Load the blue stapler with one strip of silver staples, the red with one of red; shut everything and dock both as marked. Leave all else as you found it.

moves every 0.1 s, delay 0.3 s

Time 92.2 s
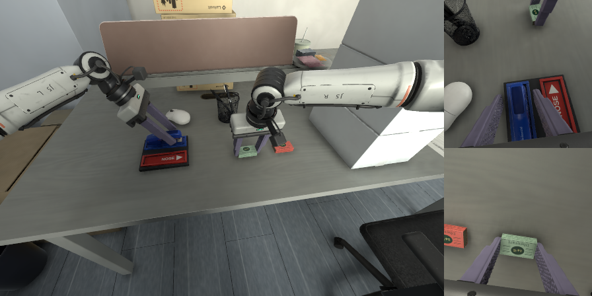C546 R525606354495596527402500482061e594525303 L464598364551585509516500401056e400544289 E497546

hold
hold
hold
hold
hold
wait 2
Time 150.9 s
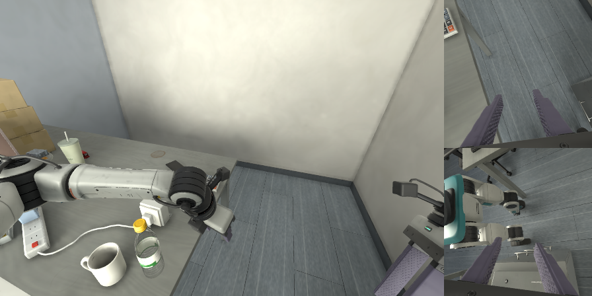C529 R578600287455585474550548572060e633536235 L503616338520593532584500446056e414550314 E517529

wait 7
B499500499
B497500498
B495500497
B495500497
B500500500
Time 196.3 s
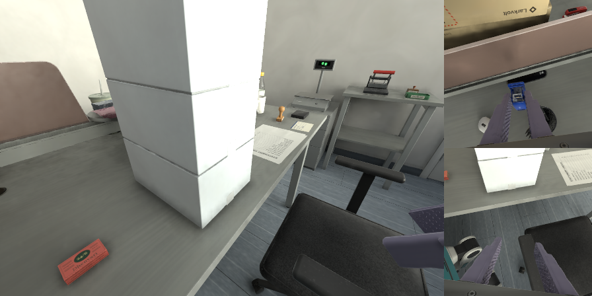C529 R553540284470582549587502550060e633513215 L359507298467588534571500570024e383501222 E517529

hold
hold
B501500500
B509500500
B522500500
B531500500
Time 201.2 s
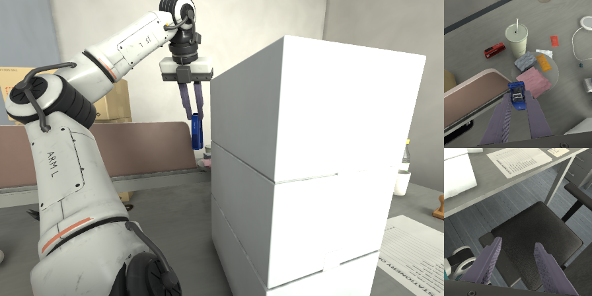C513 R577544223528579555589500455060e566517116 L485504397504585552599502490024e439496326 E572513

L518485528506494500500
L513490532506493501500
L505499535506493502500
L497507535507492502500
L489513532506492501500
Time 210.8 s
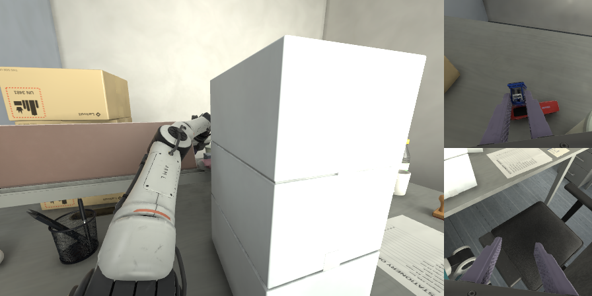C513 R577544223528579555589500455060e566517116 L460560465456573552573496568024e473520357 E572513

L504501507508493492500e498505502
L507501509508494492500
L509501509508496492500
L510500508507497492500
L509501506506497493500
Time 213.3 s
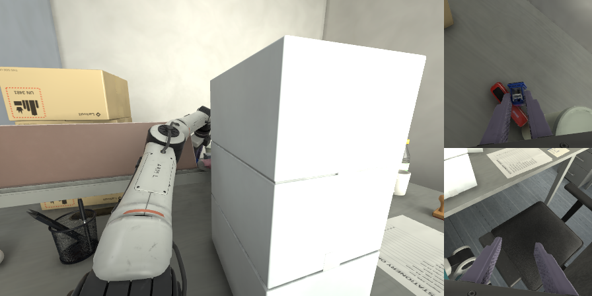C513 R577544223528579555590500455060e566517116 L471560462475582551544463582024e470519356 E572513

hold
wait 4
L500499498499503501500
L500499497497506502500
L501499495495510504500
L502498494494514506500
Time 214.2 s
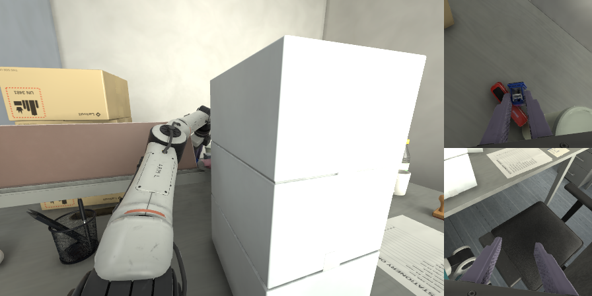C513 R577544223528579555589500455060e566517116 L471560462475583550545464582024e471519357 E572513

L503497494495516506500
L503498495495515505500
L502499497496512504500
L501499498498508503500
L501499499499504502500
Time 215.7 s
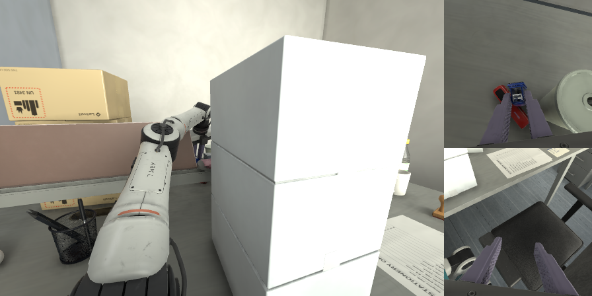C513 R577544223528579555589500455060e566517116 L473558458482587547580485559024e467518356 E572513

L503499494495515505500
L502498494495515505500
L502498494496515505500
L501498493496514504500
L501499492495513504500
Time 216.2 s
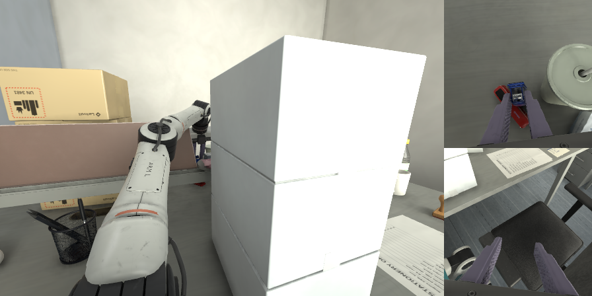C513 R577544223528579555589500455060e566517116 L475558455486589543594498535024e466518355 E572513

L500499494496509503500
L500499496498506502500
hold
hold
hold
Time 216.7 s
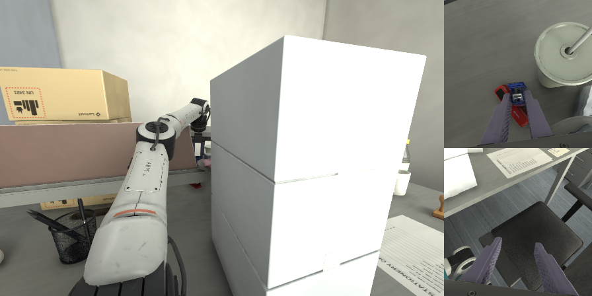C513 R577544223528579555589500455060e566517116 L475558452489591539599506514024e466517355 E572513

L498499498499500502500
L495499496498501503500
L492498495498501504500
L488499494497501506500
L487499494497502507500
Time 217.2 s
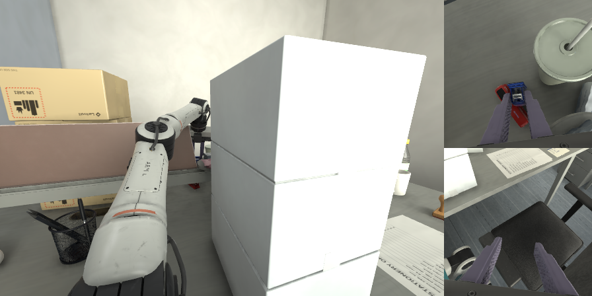C513 R577544223528579555589500455060e566517116 L475558451489592539599508511024e465517355 E572513

L487499495497501506500
L489499496498501504500
L493500498499500503500
L496500499500500502500
hold
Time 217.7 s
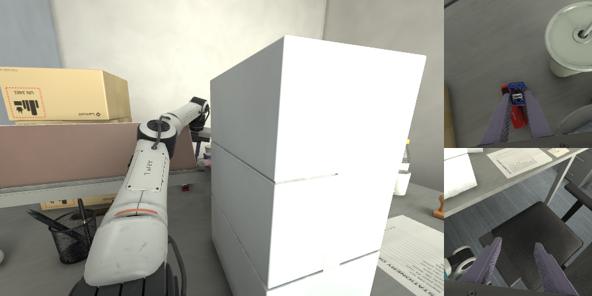C513 R577544223528579555589500455060e566517116 L469557448480592534598519508024e466516355 E572513

hold
hold
L502499502501499501500
L503498504503497501500
L504496509505495502500
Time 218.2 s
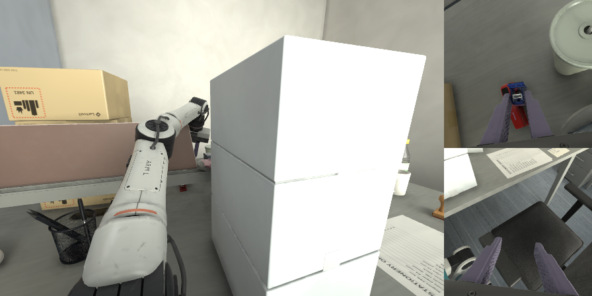C513 R577544223528579555589500455060e566517116 L467557447478592534598521507024e465516354 E572513

L504495513507495504500
L503496517509495506500
L499497520510496506500
L496498519509498505500
L494498516508499505500
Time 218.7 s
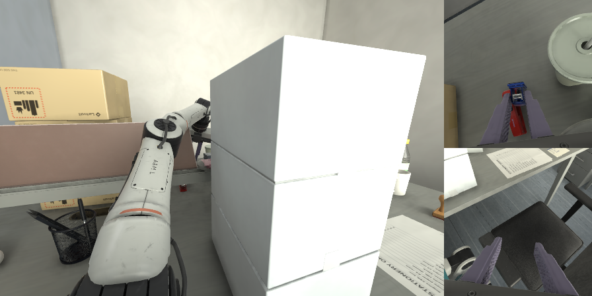C513 R577544223528579555589500455060e566517116 L469556451473588538596523515024e469516355 E572513

L492499511505499505500
L490500506503499505500
L490500502501499504500
L490500498499499503500
L493501495498499503500
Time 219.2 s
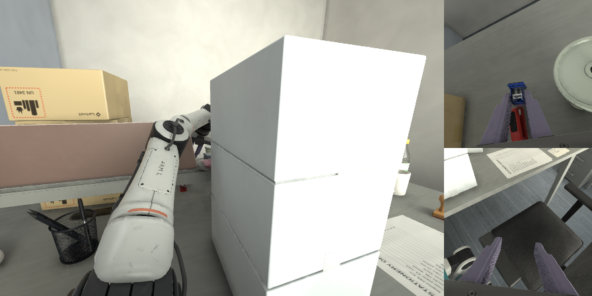C513 R577544223528579555589500455060e566517116 L466555460462579549592530523024e472517356 E572513

L497501493497500501500
L500500492496500500500
L501499492497500499500
L503499492497500499500
L503499492496500499500
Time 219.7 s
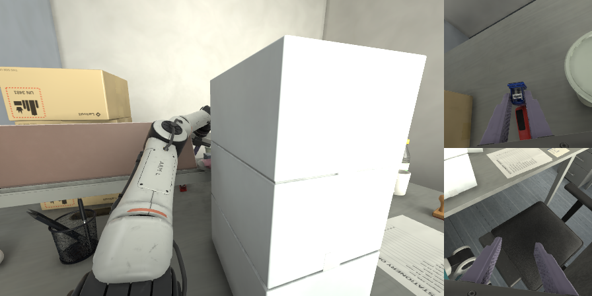C513 R577544223528579555589500455060e566517116 L462556458458578546591535523024e471517356 E572513

L502500492496500499500
L502500494497500499500
L501499496
hold
hold
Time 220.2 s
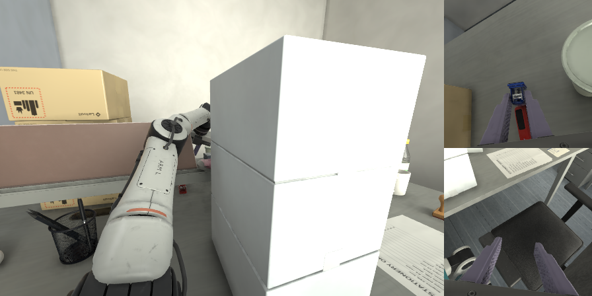C513 R577544223528579555589500455060e566517116 L463556454459581541591535521024e471516355 E572513

hold
L501500498499500500500
L501500496498501499500
L502499493497501498500
L503499490495501497500
L504500488495502497500
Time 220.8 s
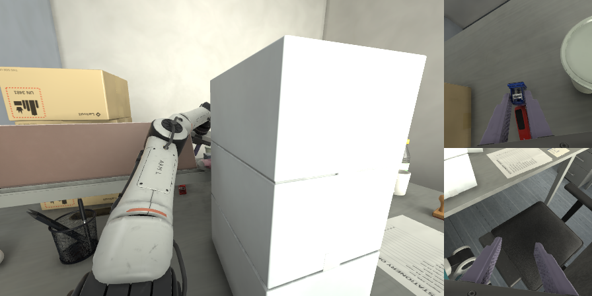C513 R577544223528579555589500455060e566517116 L464556453459582540591535520024e472516355 E572513

L503500489495501497500e494501498
L502500489495501496500e496502500
L502500490495501496500e498501499
L502500492496501497500
L502500494
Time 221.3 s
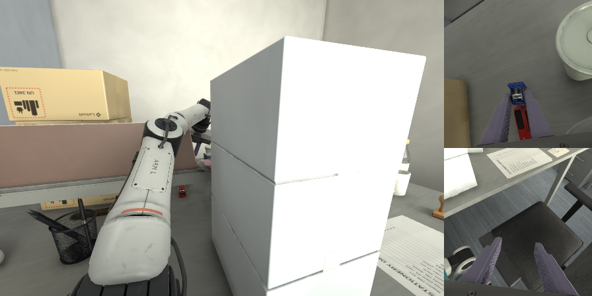C513 R577544223528579555590500455060e566518116 L465556448466588534594531515024e469515355 E572513

L501500497499500500500
hold
hold
L499499499
hold
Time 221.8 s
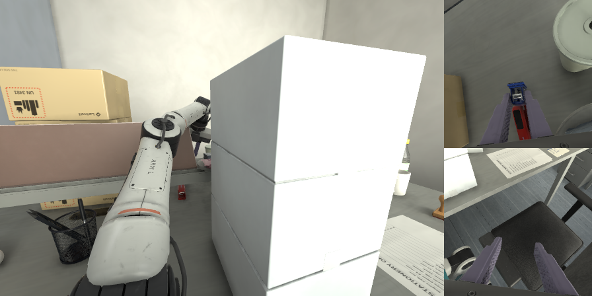C513 R577544223528579555589500455060e566517116 L466556445469590530595528512024e468515354 E572513

hold
L502494504502501501500
L504487509506501503500
L506480514509502505500
L507476517511503505500
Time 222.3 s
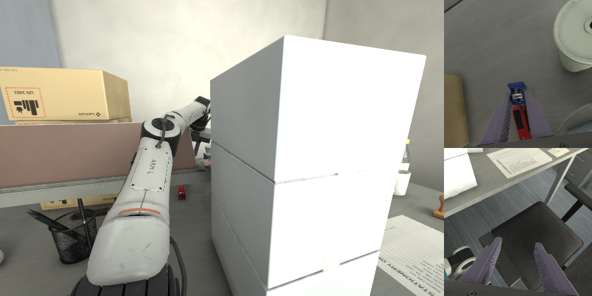C513 R577544223528579555589500455060e566517116 L466556445470590530595528512024e468515354 E572513

L508474518512504506500
L508474518512504506500
L508474518512503506500
L508473517512503506500
L509469509511504504500
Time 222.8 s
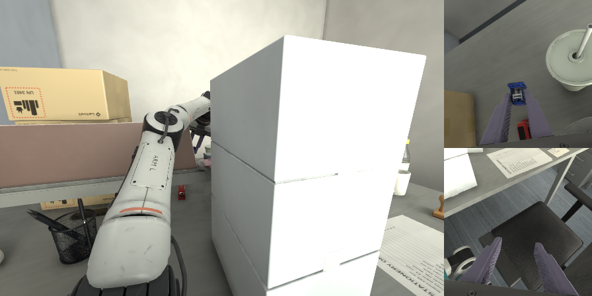C513 R577544223528579555589500455060e566517116 L470544453463580548593535513024e470511353 E572513

L512465499509505501500
L513461482504505496500
L515462468499505492500
L515462461497506490500e478485483
L515463460497506490500
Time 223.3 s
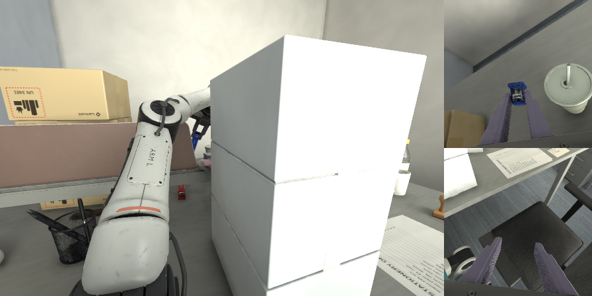C513 R577544223528579555589500455060e566517116 L475528457463567564592538513024e470506350 E572513

L514463459497506490500
L515463459497506490500
L516462460497507489500
L516464459497507490500
L513467456497506490500
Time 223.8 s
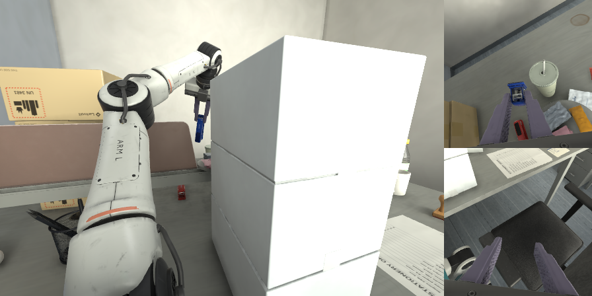C513 R577544223527579555589500455060e566517116 L482510438481574564597522503024e459497340 E572513

L509473454497506491500
L499492453495506493500
L490513453493505496500
L482528458492503499500
L479535462492502501500e463529499
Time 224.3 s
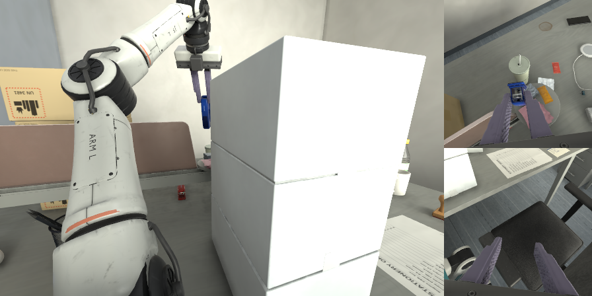C513 R577544223527579555589500455060e566517116 L489491412505579561599502489024e454490331 E572513

L479538465493502501500e466530499
L480535468493502501500e470522489
L485526476494501501500e479513488
L491516484496501501500e488508493
L496508493
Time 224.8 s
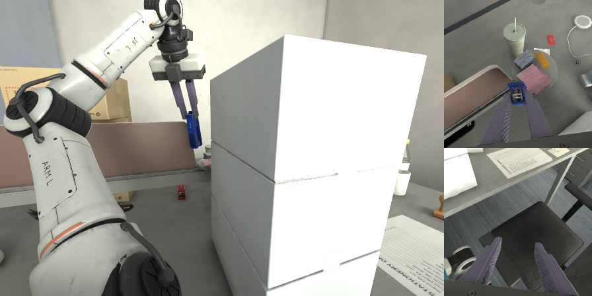C513 R577544223527579555590500455060e566517116 L479506391509586551599500484024e434502327 E572513

hold
L500500500
hold
B499500501
B495500506
B488500516
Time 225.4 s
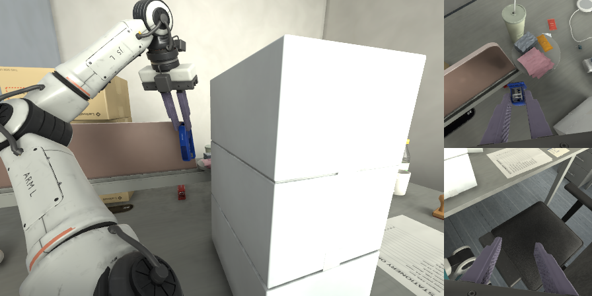C513 R577544223528579555589500455060e566517116 L475512385508588546598500482024e427507323 E572513

B479499528
L498499499 B471499539
L498499499 B463499549
R499500501 L498499500 B456498558
B451497565
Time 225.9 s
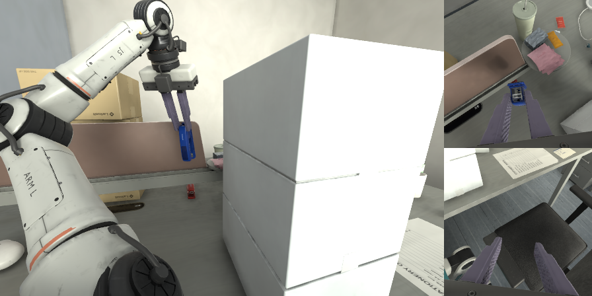C513 R577544223527579555590500455060e566517116 L475513385508588546598500483024e427506323 E572513

L499499499500499500500 B447496571
B444496575
R500499500 B443496577
L499499500 B443496577
B443496576
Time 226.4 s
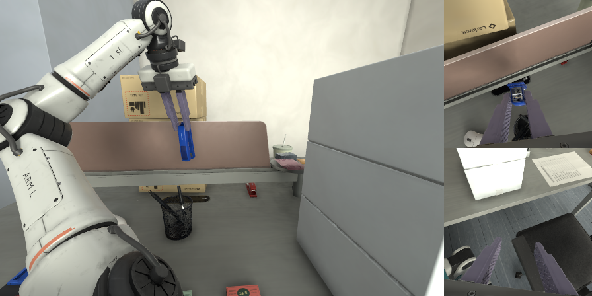C513 R577544224527579555590500455060e567517118 L475512385508588546598500483024e421507320 E572513

B445496573
B449497568
B455497561
B461498553
R501501499 L502500499 B468498543
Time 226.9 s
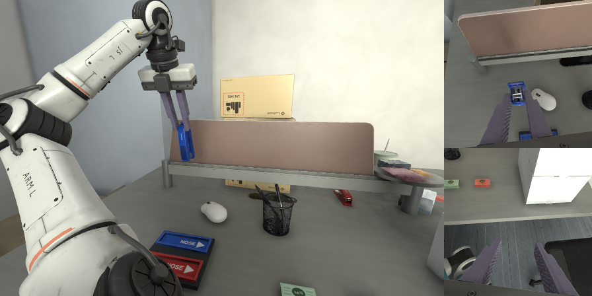C513 R577544224528579555590500455060e567517117 L475513385508588546599500483024e427507323 E572513

B475499533
L502499500 B483500522
B492500511
R500500499 L502500500 B500500507
B504500514
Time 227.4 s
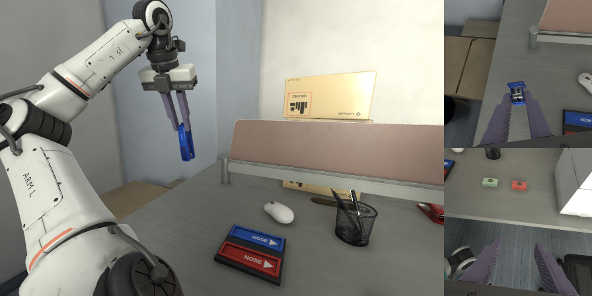C513 R577544224528579555589500455060e567517117 L475513385508588546599500483024e427507323 E572513

B506500527
R500500501 B508501539
L499499500 B510501550
B512501560
L499499500 B513501568
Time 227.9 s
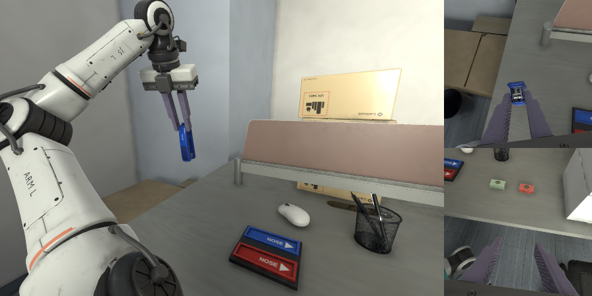C513 R577544223528579555589500455060e566517116 L475513385508588546599500483024e427506323 E572513

R500500501 L499500500 B514501572
L499500500 B515501575
B515501576
B515501574
B514501570
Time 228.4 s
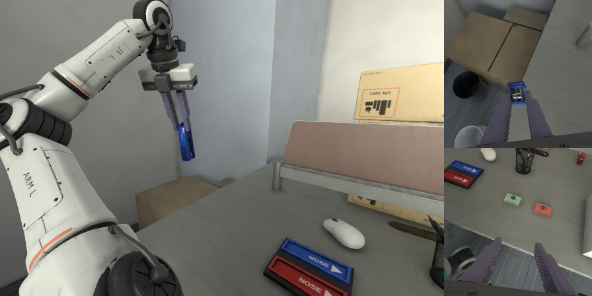C513 R577544224527579555590500455060e567517117 L475513385508588546599500483024e427507323 E572513

B513501564
B511500556
R500500499 B509500546
L501499500 B507500535
B505500522
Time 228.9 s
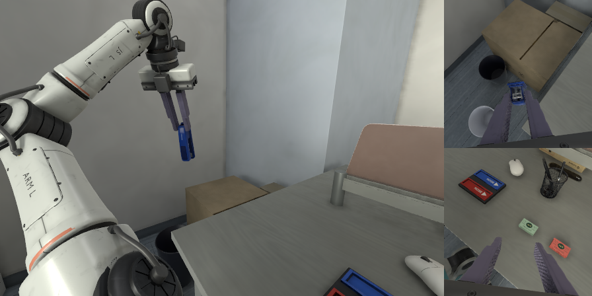C513 R577544224527579555590500455060e570517119 L475513385508588546599500483024e425507322 E572513

L501500500 B502500509
R500500499 L501500499
hold
L501499500
hold
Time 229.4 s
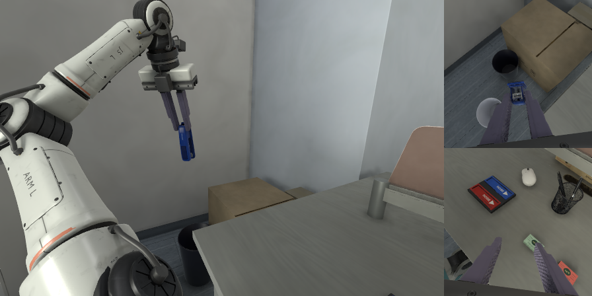C513 R577544223527579555589500455060e566517117 L475513385508588546599500483024e427506323 E572513

hold
hold
R500499500 L500498500
R500494500e500494500 L500494500e500494500
R500488500e500487500 L500488500e500487500
R500482500e500481500 L500481500e500481500
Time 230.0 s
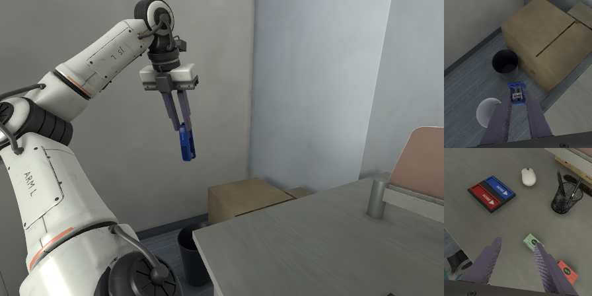C513 R577544223528579555590500455060e566517116 L476513385508588546599500483024e427506323 E572513

R500477500e500478501 L500476499e501477500
R500473500e500477501 L500473499e502475499
R500476500e500478501 L500476500e501477499
R500480500e500480500 L500479500e500479500
R500481500e500480500 L500480500e500480500
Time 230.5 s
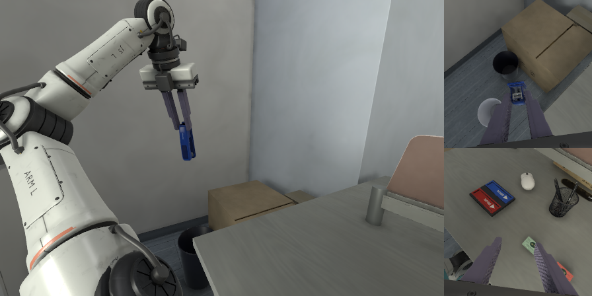C513 R577543223528579555589500455060e566516117 L476512385508588546599500483024e427504323 E572513

R500480500e500480500 L500480500e500480500
R500480500e500480500 L500480500e500480500
R500480500e500481500 L500480500e500480500
R500481499e500481500 L500481500e500481500
R500482500e500481500 L500481500e500481500
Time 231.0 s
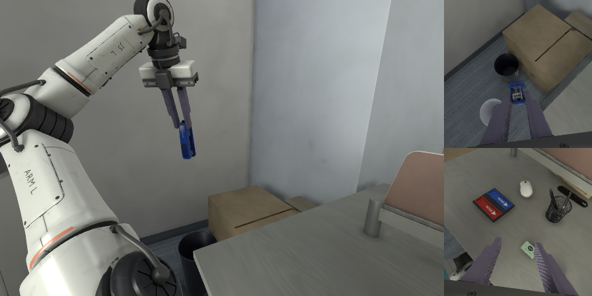C513 R577542223527579555589500455060e566517117 L476511385508588546599500483024e428505323 E572513

R500481500e500481500 L500480500e500481500
R500481500e500481500 L500481500e500481500
R500484500e500482499 L500483500e499483501
R500489500e500485498 L500488500e497487501
hold
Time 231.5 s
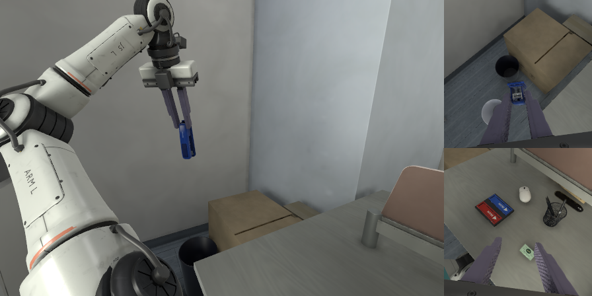C513 R577542223528579555589500455060e566517117 L476511385508588546599500483024e428505323 E572513

hold
hold
hold
hold
E498500
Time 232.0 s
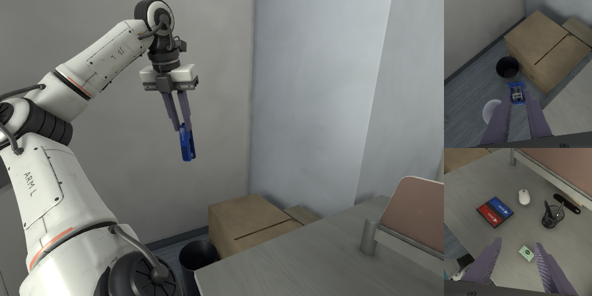C513 R577544223528579555590500455060e566517116 L476513385508588546599500483024e427506323 E572513

E485505
E460515
E429527
E397539
E372548
E355555
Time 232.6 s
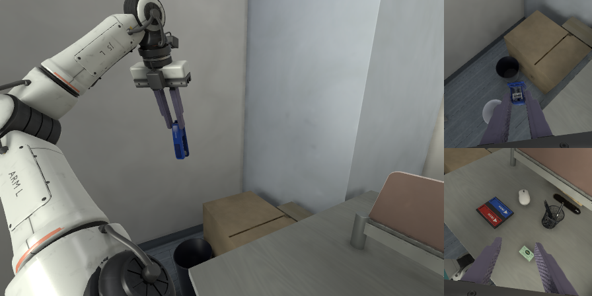C514 R577543228524579557592500461060e573517120 L466512383505588547599500489024e422506319 E568514

E348557
E351556
E365551
E388542
E419531
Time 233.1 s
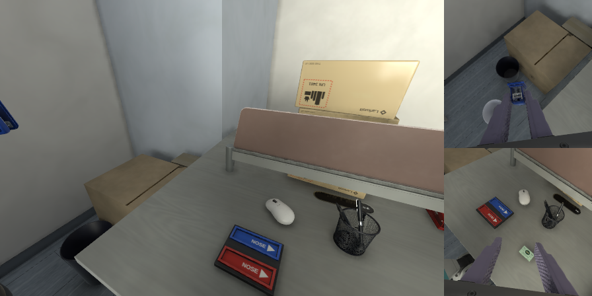C528 R562538274484579559596500526060e626512187 L379507328475588540585500553024e384500249 E530528

E453518
hold
hold
hold
hold
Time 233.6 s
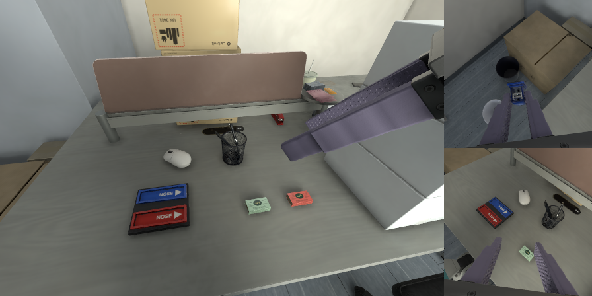C541 R529534300454579541567500574060e630508262 L346503246458588520542500591024e393496183 E497541

hold
hold
R498499504499501500492 L504504500500500498500
R496498510498503499500 L509510500499499496500
R491496519497506498500 L516520500498499492500
R487494527496508497500 L524529500497498488500
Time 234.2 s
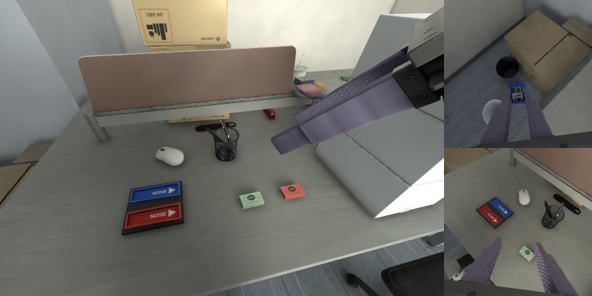C541 R527534301453579540565500576060e629508265 L346503242457588519540500592024e394496180 E495541

R483493535495510497500 L528535501497497486500
R481492540495512497500e464476523 L531538501497497485500e498510493
R481492542495513497500e460476522 L532540501497496485500e499511492
R481492543496514496500e458479520 L532540500497496485500e498512493
R483496544496514496500 L532540501497496484500
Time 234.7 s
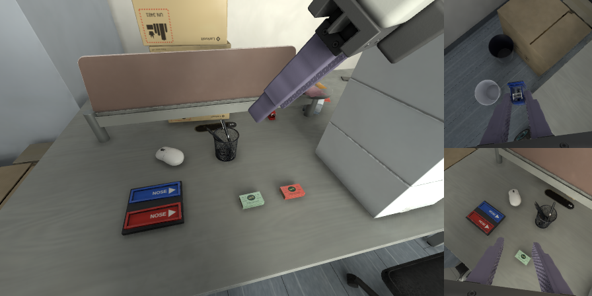C541 R521531315463584539575503566052e618500275 L358517242474596514536497593024e393500179 E495541

R486499545496514497500 L532541501497495484500
R491504546497513497500 L532541501496494485500
R496510546498512497500 L532541500496494486500
R503518545498511498500 L531541500496494486500
R508523541499509499500 L532541501496494486500
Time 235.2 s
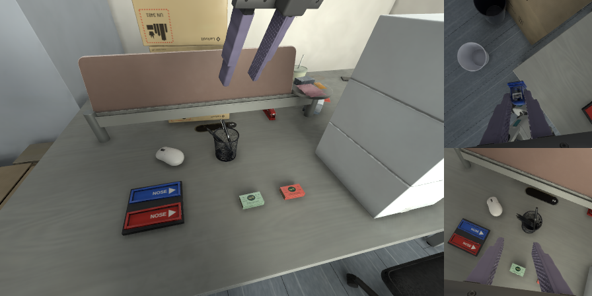C541 R512529339479590538589502545052e595490286 L375540243502600507526493596024e392507174 E495541

R514528538499507499500 L533541503496494486500
R517531534499506499500 L533540505496493486500
R519532531499505500500 L533537513497493485500
R520532530500505500500 L534532521497493485500e484507514
R520533531500505500500 L534524530497494486500e477508524
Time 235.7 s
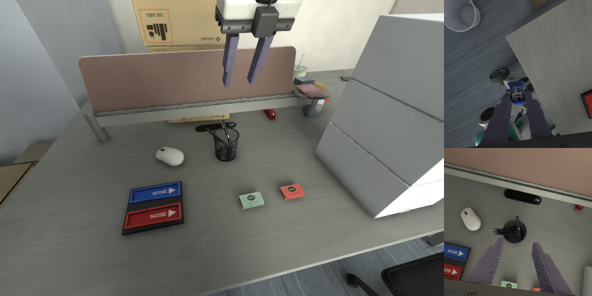C541 R515539360488592537596501530052e583495295 L391561243525597501515495599024e392512171 E495541

R519533530499504500500 L531517538498495487500e474507530
R519533530499504500500 L528509544500495488500e473511537
R519533530500504499500 L526502548501496489500e473516541
R519533529499505499500 L525498549501497490500
R520532529499505500500 L523497550501496490500
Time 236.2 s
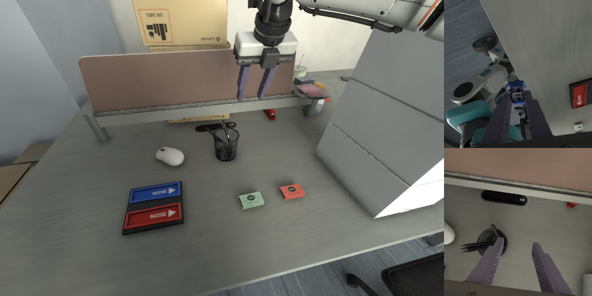C541 R526559378492593535598501520052e584505300 L411578259552586500501499600024e382516182 E495541

R521531529501504500500 L523497550501496490500
R522529528502504500500 L524497550501496490500
R522527527503504500500 L524498550501496490500
R522525525504503500500 L523498550500496490500
R523522523505502500500 L523498549500496490500
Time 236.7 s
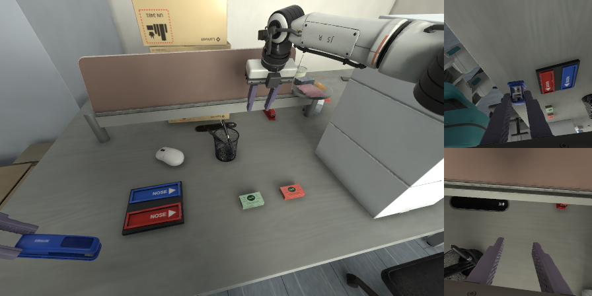C541 R537577394495594535599500512052e579516306 L424577285567574504494500600024e370527205 E495541

R524520522506502500500 L524498549501496490500
R524518520506502500500 L524502547501496490500
R524516519507502500500 L523507543500497489500
R524515518508502500500 L518516533501498489500
R524514516508501500500 L513524521502498490500
